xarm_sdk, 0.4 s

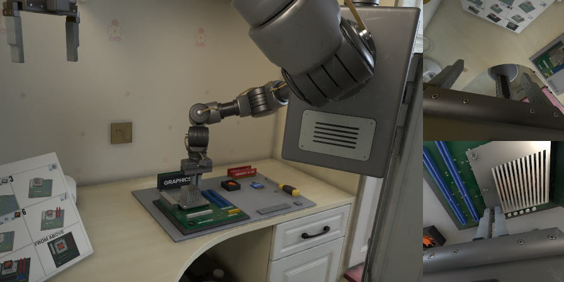R 534 -311 812, 0 0 -100, 60 80 0, 8. L 556 310 1306, 0 0 -100, 0 -100 0, 110. Base. Camera 9 787 1351, 38 -88 -27, -91 -41 7
right.set_servo_cartesian([533.8, -311.0, 812.0, -179.8, -0.2, 142.8])
right.set_gripper_position(59)
left.set_servo_cartesian([555.5, 309.8, 1306.4, 180.0, 0.0, 0.0])
left.set_gripper_position(850)
base.move(0.0, 0.0, 0.0)

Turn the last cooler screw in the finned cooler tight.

right.set_servo_cartesian([533.9, -311.0, 811.9, -179.8, 0.1, 134.1])
right.set_gripper_position(38)
left.set_servo_cartesian([555.7, 309.4, 1306.5, 180.0, 0.1, 0.0])
